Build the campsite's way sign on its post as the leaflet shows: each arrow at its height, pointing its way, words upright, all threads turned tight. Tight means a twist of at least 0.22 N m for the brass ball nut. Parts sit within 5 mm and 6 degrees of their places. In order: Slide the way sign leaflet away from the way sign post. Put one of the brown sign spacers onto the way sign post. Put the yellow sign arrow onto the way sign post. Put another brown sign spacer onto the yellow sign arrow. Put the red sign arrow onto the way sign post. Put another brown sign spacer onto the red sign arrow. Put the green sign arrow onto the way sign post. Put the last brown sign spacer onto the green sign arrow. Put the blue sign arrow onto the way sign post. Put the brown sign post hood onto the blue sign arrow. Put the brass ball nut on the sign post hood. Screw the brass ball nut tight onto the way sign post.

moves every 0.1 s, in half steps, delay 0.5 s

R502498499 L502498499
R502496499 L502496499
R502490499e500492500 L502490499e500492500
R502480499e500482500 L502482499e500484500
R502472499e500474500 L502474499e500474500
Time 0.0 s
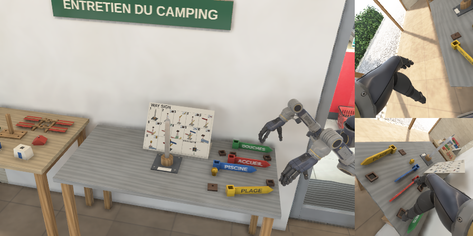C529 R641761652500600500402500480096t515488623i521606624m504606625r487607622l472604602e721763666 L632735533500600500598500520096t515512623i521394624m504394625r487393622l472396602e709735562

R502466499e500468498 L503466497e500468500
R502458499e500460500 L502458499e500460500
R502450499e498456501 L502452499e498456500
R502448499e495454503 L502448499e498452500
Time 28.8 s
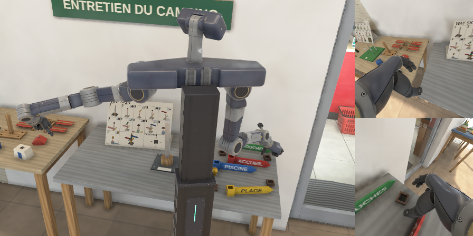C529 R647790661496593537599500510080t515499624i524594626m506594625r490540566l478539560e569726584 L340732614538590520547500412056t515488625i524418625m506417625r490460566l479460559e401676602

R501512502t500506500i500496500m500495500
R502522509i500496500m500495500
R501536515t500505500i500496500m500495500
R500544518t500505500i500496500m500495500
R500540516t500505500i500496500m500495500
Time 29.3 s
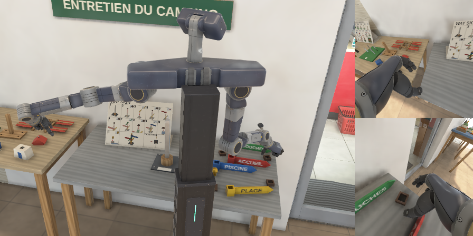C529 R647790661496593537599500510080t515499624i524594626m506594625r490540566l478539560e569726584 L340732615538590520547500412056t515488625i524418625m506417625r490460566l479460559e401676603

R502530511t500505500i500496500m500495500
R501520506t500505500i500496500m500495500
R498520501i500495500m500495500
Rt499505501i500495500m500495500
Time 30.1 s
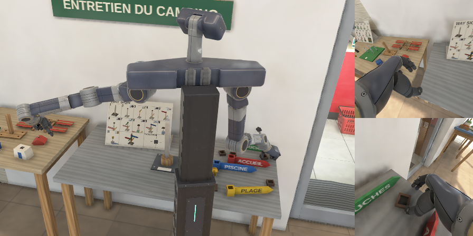C529 R647800666496592538599500510058t516509624i524584626m506582625r490540566l478539560e577725587 L340732614538590520547500412056t515488625i524418625m506417625r490460566l479460559e401676603

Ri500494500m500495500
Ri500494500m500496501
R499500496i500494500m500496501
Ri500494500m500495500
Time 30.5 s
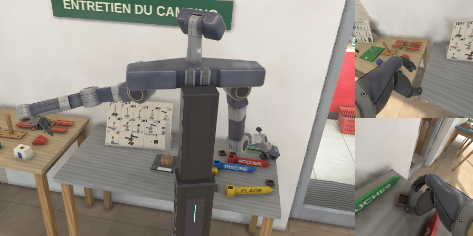C529 R646800667495592538599501511051t517510624i524578626m506576625r490540566l478539560e578725587 L340732614538590520547500412056t515488625i524418625m506417625r490460566l479460559e401676603

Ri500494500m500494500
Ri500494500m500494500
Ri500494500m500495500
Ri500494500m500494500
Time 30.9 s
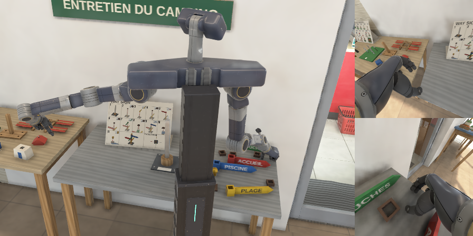C529 R647802667496593537599500510045t515511624i524571626m506570626r490540566l478539560e578725587 L340732615538590520547500412056t515488625i524418625m506417625r490460566l479460559e401676603

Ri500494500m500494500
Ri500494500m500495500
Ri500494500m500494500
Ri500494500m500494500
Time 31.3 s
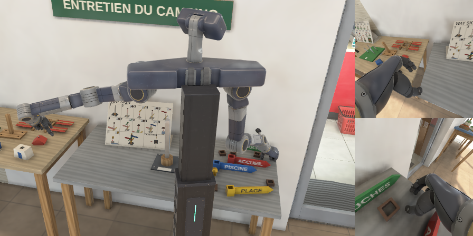C529 R647802666496593537599500510038t515510624i524563626m506563626r490540566l478539560e578725587 L340732615538590520547500412056t515488625i524418625m506417625r490460566l479460559e401676603

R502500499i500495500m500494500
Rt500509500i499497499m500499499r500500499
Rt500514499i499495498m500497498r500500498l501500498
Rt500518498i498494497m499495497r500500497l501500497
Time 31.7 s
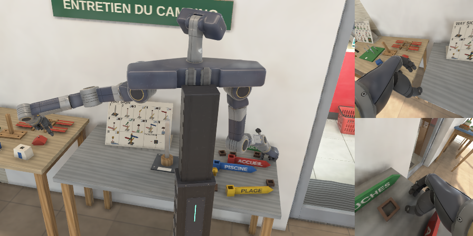C529 R647802666496593537599500510031t515510624i524556626m506557626r490540566l478539560e578725587 L340732615538590520547500412056t515488625i524418625m506417625r490460566l479460559e401676603

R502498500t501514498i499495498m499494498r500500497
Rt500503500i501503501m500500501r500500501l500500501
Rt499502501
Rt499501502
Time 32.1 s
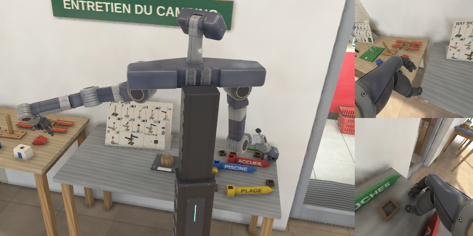C529 R647802666496593537599500510022t515514624i523550625m506552625r490540566l478539560e578725587 L340732615538590520547500412056t515488625i524418625m506417625r490460566l479460559e401676603

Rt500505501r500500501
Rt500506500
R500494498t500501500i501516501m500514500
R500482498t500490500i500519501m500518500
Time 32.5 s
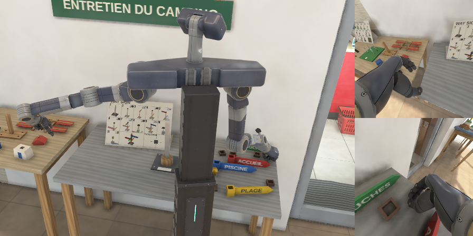C529 R647802666496593537599500510005t516528623i523548624m506548624r490540564l479539558e578725587 L340732615538590520547500412056t515488625i524418625m506417625r490460566l479460559e401676603

R502468499500502500500t500480500i500526500m500527500
R502458500498504500500t500474500i499525500m500526501
R503450505498504500500t500476500i500526500m500527501
R504444509496506501500i500517499m500518500
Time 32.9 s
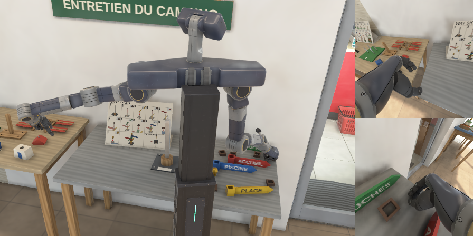C529 R647802666496593537599500510003t515533624i524551625m506550625r490540566l479539559e578725587 L340732615538590520547500412056t515488625i524418625m506417625r490460566l479460559e401676603

R505440512494510501500
R506440518492516500500
R501448521492520500500
R488464516494522501500
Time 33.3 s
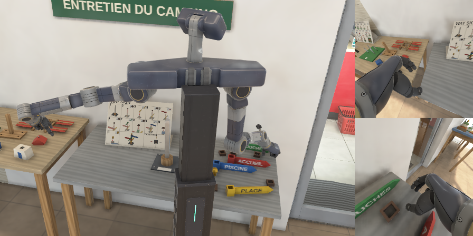C529 R647794667497593537600499508055t515511625i524581626m506581625r490540566l479539559e575726586 L340732615538590520547500412056t515488625i524418625m506417625r490460566l479460559e401676603

R476482507498522500500
R464496497500522500500
R455508491504522501500
R449522488508520500500
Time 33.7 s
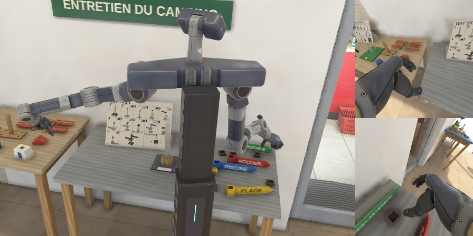C529 R647781670501595532600500499080t515500625i524594625m506594625r490540566l479539559e577725587 L340732615538590520547500412056t515488625i524418625m506417625r490460566l479460559e401676603

R450532486509518498500
R461536491507514498500
R476534496504510499500
R485530501502506500500
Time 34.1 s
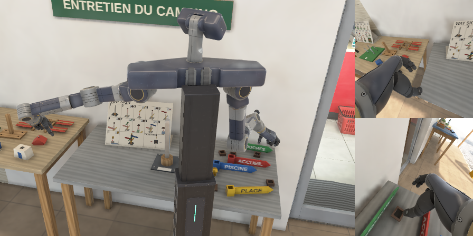C529 R641778671506595530598500482080t515500625i524594625m506594625r490540566l479539559e578725589 L340732615538590520547500412056t515488625i524418625m506417625r490460566l479460559e401676603

R491524502502504500500
R497520503
R501514502
hold
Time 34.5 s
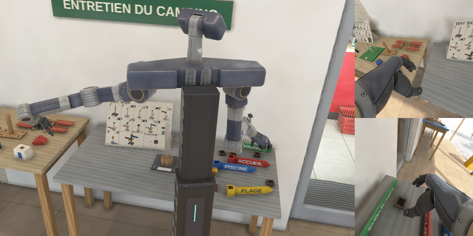C529 R631784669512593535595499470080t515500625i524594625m506594625r490540566l479539559e574726586 L340732614538590520547500412056t515488625i524418625m506417625r490460566l479460559e401676603

hold
hold
R505520505t500504500i500494500m500495500e519496509
R507540514500498500500e532494520
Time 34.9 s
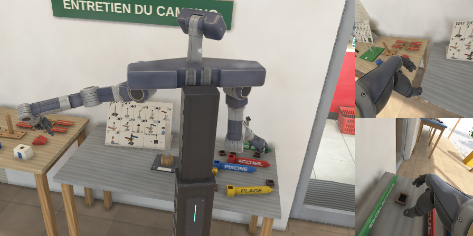C529 R630790670512593535594500467080t515500625i524594625m506594625r490540566l479539559e575726587 L340732615538590520547500412056t515488625i524418625m506417625r490460566l479460559e401676603

R510548517t500504500i500494500m500495500e537494527
R508546518t500504500i500494500m500495500e534494531
R505534512t500504500i500494500m500495500e523494524
R503518505t500504500i500494500m500495500e513494515
R502508500t500504500i500494500m500495500
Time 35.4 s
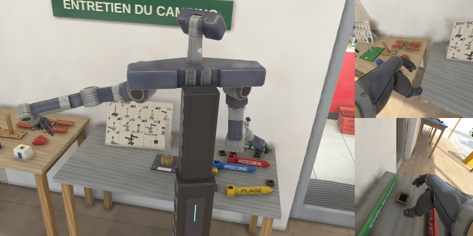C529 R630792671512593535595500467078t515500625i524593625m506594625r490540566l479539559e576725588 L340732614538590520547500412056t515488625i524418625m506417625r490460566l479460559e401676603

Rt500504500i500495500m500495500
Rt500504500i500495500m500495500
Rt500504500i500495500m500495500
Rt500504500i500495500m500495500
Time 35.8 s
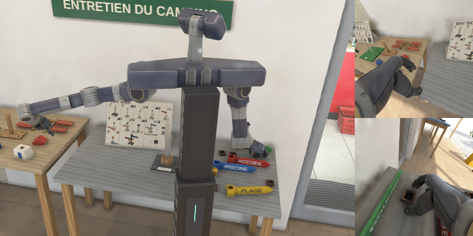C529 R631801674512593535595500468065t515505625i524584625m506587625r490540566l479539559e583724594 L340732615538590520547500412056t515488625i524418625m506417625r490460566l479460559e401676603

Rt500504500i500495500m500495500
Rt500505500i500496500m500495500
Rt500505500i500496500m500495500
Rt500505500i500496500m500495500
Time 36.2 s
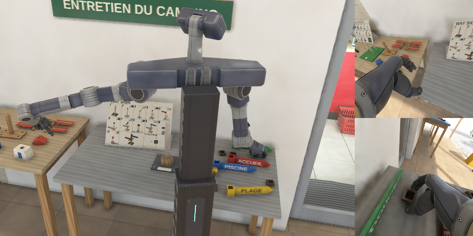C529 R631802675512593535595500468055t515510625i524578625m506581625r490540566l479539559e584724595 L340732614538590520547500412056t515488625i524418625m506417625r490460566l479460559e401676603

Rt500505500i500496500m500495500
Rt500500499i500501500m500495500
Rm500495500
Rt500505499i499498499m500499499
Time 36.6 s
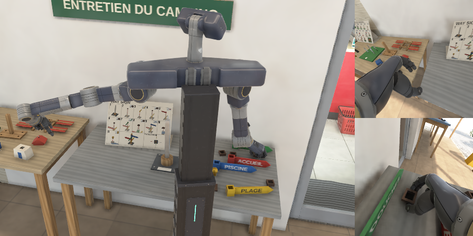C529 R631802675512593535595500468044t515515625i524572625m506575625r490540566l479539559e584724595 L340732615538590520547500412056t515488625i524418625m506417625r490460566l479460559e401676603

Rt500511499i499495499m500498499r500500498l500501498
Rt501514498i499494499m500498498r500500497l501500497
Rt501511499m500496499l501501497
R502496499m500495498r500500497l501501498
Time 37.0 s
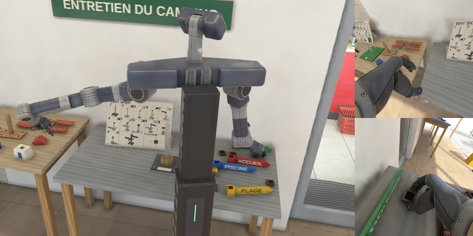C529 R631802675512593535595500468038t515517625i524570625m506570625r490540566l479539559e584724595 L340732615538590520547500412056t515488625i524418625m506417625r490460566l479460559e401676603

R502478499t501510499i500494499r500500497l501500498
R500458498l500500498
R499434498500498500500t501511498r500500497l500500498
R490416498498492501500t501512498i499494499l500500498
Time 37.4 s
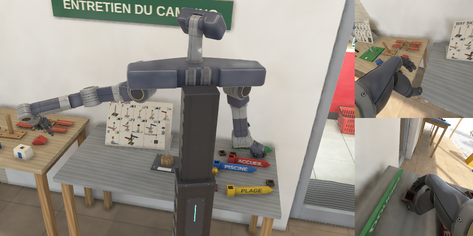C529 R631802675512593535595500468036t515519624i524570625m506570625r490540564l479539558e584724595 L340732615538590520547500412056t515488625i524418625m506417625r490460566l479460559e401676603

R478412499493482502500r500501497l500501498
R463420499487474503500
R454432501485468505500
R450440502483466504500r500501498l500501499
